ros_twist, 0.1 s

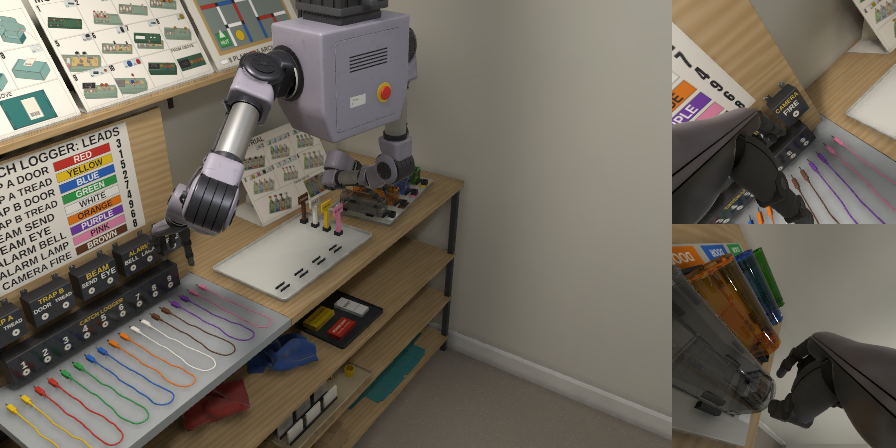R 250 -421 93, -53 -22 -82, 11 -97 19, 18, tips 15 23 124, 22 70 126, 5 44 74, -11 40 66, -27 38 59. L 246 377 204, 0 0 -100, -100 0 0, 96, tips 15 12 123, 26 -105 124, 5 -106 125, -16 -106 122, -40 -102 103. Base. Camera -1073 1016 1060, 65 -59 -49, -68 -73 -2

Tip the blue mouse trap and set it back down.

right_twist: {linear: {x: 0.001, y: 0.001, z: 0.056}, angular: {x: 0.00, y: 0.00, z: 0.00}}
right_gripper: {position: 0.032}
right_thumb: {thumb_x: -0.001, thumb_y: -0.020, thumb_z: 0.006}
right_index: {index_x: 0.002, index_y: 0.018, index_z: 0.006}
right_middle: {middle_x: 0.000, middle_y: 0.000, middle_z: 0.000}
right_ring: {ring_x: 0.000, ring_y: 0.000, ring_z: 0.000}
right_little: {little_x: 0.000, little_y: 0.000, little_z: 0.000}
left_twist: {linear: {x: 0.000, y: 0.000, z: 0.000}, angular: {x: 0.00, y: 0.00, z: 0.00}}
left_gripper: {position: 0.096}
left_thumb: {thumb_x: 0.000, thumb_y: 0.000, thumb_z: 0.000}
left_index: {index_x: 0.000, index_y: 0.000, index_z: 0.000}
left_middle: {middle_x: 0.000, middle_y: 0.000, middle_z: 0.000}
left_ring: {ring_x: 0.000, ring_y: 0.000, ring_z: 0.000}
left_little: {little_x: 0.000, little_y: 0.000, little_z: 0.000}
cmd_vel: {linear: {x: 0.000, y: 0.000}, angular: {z: 0.00}}
